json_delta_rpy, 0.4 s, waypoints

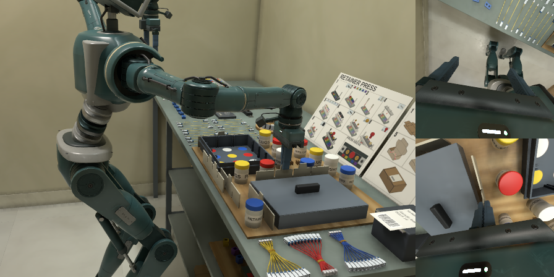R 422 -496 83, 0 0 -100, 16 99 0, 2. L 240 258 324, 0 0 -100, 0 -100 0, 110. Base. Camera -271 -1431 566, 40 85 -34, 91 -41 4

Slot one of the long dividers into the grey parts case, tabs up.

{"right": {"position": {"x": -0.3, "y": 34.4, "z": 70.8}, "rotation": {"roll": 0.1, "pitch": 0.4, "yaw": -11.7}, "grip": 0.00}, "left": {"position": {"x": -0.2, "y": 0.1, "z": 0.1}}, "base": {"forward": 0.0, "left": -0.1, "turn_left": 0.0}}
